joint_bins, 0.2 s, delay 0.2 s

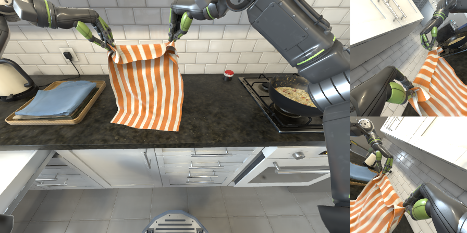R joints 103 28 -67 82 85 -54 12, 586 7 1247, 34 37 -86, 58 64 51, 0, tips 12 44 123, 22 49 125, 2 47 124, -12 46 121, -28 49 109. L joints 92 51 -52 78 105 -65 -20, 588 229 1227, 34 -37 -87, -58 64 -50, 0, tips 16 -37 125, 22 -51 126, 9 -51 126, -12 -47 122, -28 -50 110. Torso joints 384. Base. Head 0 45. Camera 105 1 1355, 71 0 -71, 0 -100 0

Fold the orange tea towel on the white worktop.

124 127 127 125 124 133 126 0 128 128 128 128 128 128 128 128 128 128 128 128 128 128 128 125 123 127 120 126 132 123 0 128 128 128 128 128 128 128 128 128 128 128 128 128 128 128 128 128 128 128 128 128
